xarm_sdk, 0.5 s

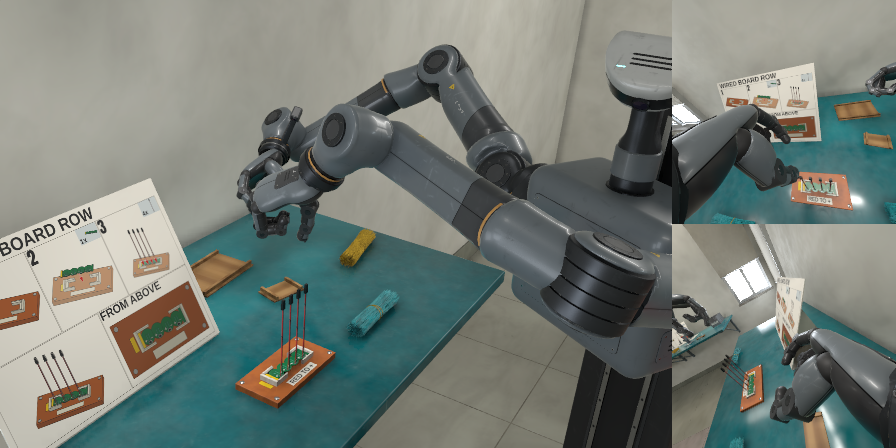R 411 -488 188, -4 87 -49, 100 1 -7, 19, tips 17 22 108, 26 71 109, 6 44 74, -13 40 67. L 515 -208 280, -20 -25 -95, -84 54 4, 21, tips 17 -20 124, 26 -73 125, 6 -44 75, -13 -40 67. Camera 935 705 764, -44 -79 -42, -89 46 5
right.set_servo_cartesian([410.8, -488.0, 188.4, -171.6, -60.3, 83.1])
right.set_gripper_position(167)
right.move_thumb(16.8, 21.7, 108.0)
right.move_index(26.1, 70.6, 109.0)
right.move_middle(5.6, 43.6, 74.4)
right.move_ring(-13.1, 40.2, 66.6)
left.set_servo_cartesian([514.9, -207.8, 279.8, 177.7, -18.6, -122.1])
left.set_gripper_position(189)
left.move_thumb(16.6, -20.4, 123.8)
left.move_index(25.9, -72.6, 124.8)
left.move_middle(5.6, -43.9, 74.9)
left.move_ring(-13.1, -40.2, 66.6)

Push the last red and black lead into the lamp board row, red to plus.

right.set_servo_cartesian([411.2, -488.1, 188.3, -171.6, -60.3, 83.0])
right.set_gripper_position(165)
right.move_thumb(16.9, 21.5, 108.0)
right.move_index(25.6, 70.7, 109.0)
right.move_middle(5.6, 43.6, 74.2)
right.move_ring(-13.2, 40.3, 66.0)
left.set_servo_cartesian([514.7, -208.0, 282.8, 177.5, -18.5, -122.1])
left.set_gripper_position(192)
left.move_thumb(16.6, -19.9, 123.8)
left.move_index(25.9, -72.8, 124.7)
left.move_middle(5.6, -43.9, 75.0)
left.move_ring(-13.2, -40.2, 66.7)
